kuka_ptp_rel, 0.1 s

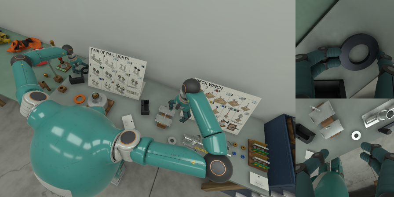R joints 90 113 -58 124 -63 96 -28, 312 -384 262, 1 0 -100, -43 -91 0, 65, tips 0 -42 145, 12 40 146, -12 40 146. L joints 70 78 -73 77 -80 63 -33, 527 443 2, 13 -12 -99, 70 -69 17, 71, tips 0 73 146, 12 -14 130, -12 -14 130. Torso joints 468. Base. Camera -119 -320 954, 54 14 -83, 37 -93 9

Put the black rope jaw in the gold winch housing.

R: GRIP(65.1)
L: GRIP(55.5)
